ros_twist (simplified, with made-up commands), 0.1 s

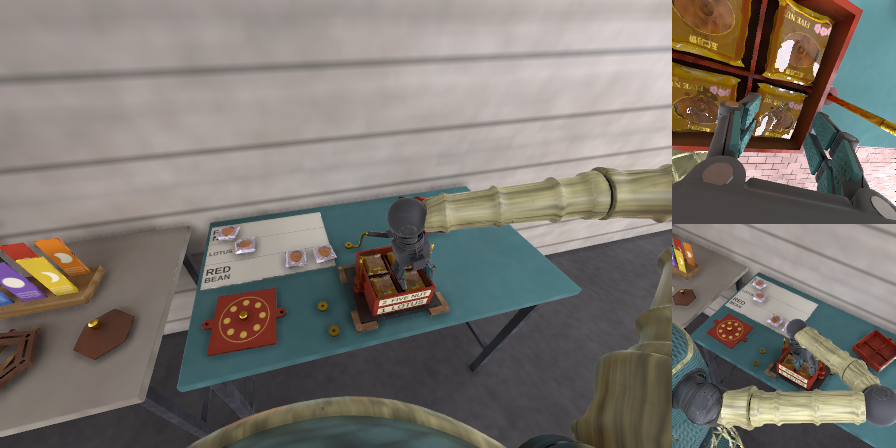R 534 -307 115, 2 -28 -96, 5 -96 28, 66. Base. Head -10 41. Camera 134 -16 695, 74 -13 -66, -17 -98 0

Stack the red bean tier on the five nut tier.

twist: {linear: {x: 0.077, y: 0.014, z: 0.141}, angular: {x: 0.36, y: 0.03, z: 0.01}}
gripper: {position: 0.066}
cmd_vel: {linear: {x: 0.000, y: 0.000}, angular: {z: 0.00}}
head: {pan: 0.00, tilt: 0.00}
